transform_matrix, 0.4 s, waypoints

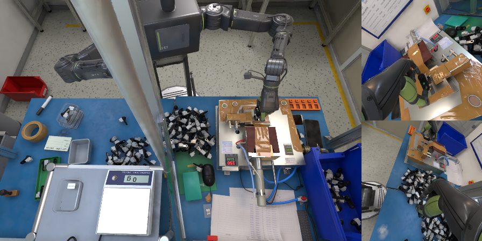R 381 -161 243, -18 -9 -98, 53 83 -18, 6, tips 15 32 125, 15 62 126, 6 43 75, -10 40 66, -21 39 59. L 539 307 163, -2 1 -100, -97 23 2, 31, tips 15 -13 111, 16 -75 108, 6 -44 65, -10 -42 58, -22 -41 52. Base. Camera 877 -113 1014, -41 6 -91, 22 98 -3
right matrix: -0.825 0.534 -0.183 0.381 0.555 0.827 -0.090 -0.161 0.103 -0.175 -0.979 0.243; gripper: 0.006; thumb: 0.015 0.032 0.125; index: 0.015 0.062 0.126; middle: 0.006 0.043 0.075; ring: -0.010 0.040 0.066; little: -0.021 0.039 0.059
left matrix: -0.233 -0.972 -0.020 0.539 -0.972 0.233 0.011 0.307 -0.006 0.022 -1.000 0.163; gripper: 0.031; thumb: 0.015 -0.013 0.111; index: 0.016 -0.075 0.108; middle: 0.006 -0.044 0.065; ring: -0.010 -0.042 0.058; little: -0.022 -0.041 0.052
base: 0.000 0.000 0.000

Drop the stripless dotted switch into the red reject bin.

right matrix: -0.936 0.341 -0.089 0.371 0.353 0.910 -0.220 -0.255 0.006 -0.237 -0.971 0.252; thumb: 0.014 0.032 0.124
left matrix: -0.233 -0.972 -0.016 0.539 -0.972 0.233 0.009 0.307 -0.005 0.018 -1.000 0.163; gripper: 0.016; thumb: 0.015 -0.021 0.109; index: 0.017 -0.067 0.106; middle: 0.006 -0.045 0.064; ring: -0.010 -0.042 0.056; little: -0.021 -0.041 0.051
